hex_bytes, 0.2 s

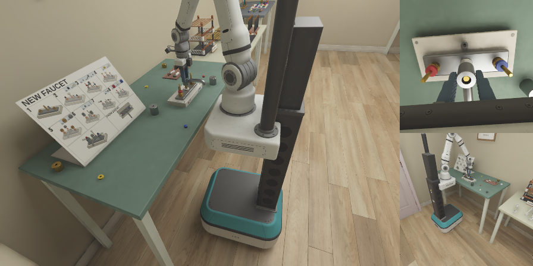R -120 485 1054, -2 100 2, 37 -1 93, 31. Base. Camera 1457, -5 64 76, 100 8 0

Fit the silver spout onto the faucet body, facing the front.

80280186C800800800C9E800800800
